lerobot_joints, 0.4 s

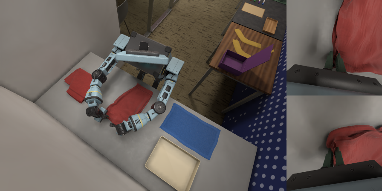R joints 117 8 -73 45 -91 97 -52, 643 -71 797, -19 21 -96, -98 -1 19, 9. L joints 118 11 -76 47 89 -99 -53, 644 106 798, -19 -13 -97, -98 1 19, 10. Torso joints 282. Base. Camera 775 320 1907, -39 -18 -90, -49 87 4
{"right_j1.pos": 116.5, "right_j2.pos": 7.8, "right_j3.pos": -73.0, "right_j4.pos": 45.2, "right_j5.pos": -90.7, "right_j6.pos": 96.9, "right_j7.pos": -52.3, "right_grip.pos": 8, "left_j1.pos": 117.9, "left_j2.pos": 10.7, "left_j3.pos": -76.3, "left_j4.pos": 46.9, "left_j5.pos": 89.3, "left_j6.pos": -98.7, "left_j7.pos": -53.3, "left_grip.pos": 9, "t1.pos": 281.6, "forward.pos": 0.0, "left.pos": 0.0, "turn_left.pos": 0.0}

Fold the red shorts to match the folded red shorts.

{"right_j1.pos": 116.3, "right_j2.pos": 8.0, "right_j3.pos": -73.0, "right_j4.pos": 45.7, "right_j5.pos": -90.8, "right_j6.pos": 96.7, "right_j7.pos": -52.0, "right_grip.pos": 5, "left_j1.pos": 117.6, "left_j2.pos": 11.1, "left_j3.pos": -76.2, "left_j4.pos": 47.6, "left_j5.pos": 89.2, "left_j6.pos": -98.4, "left_j7.pos": -53.0, "left_grip.pos": 6, "t1.pos": 281.4, "forward.pos": -0.1, "left.pos": 0.0, "turn_left.pos": 0.0}
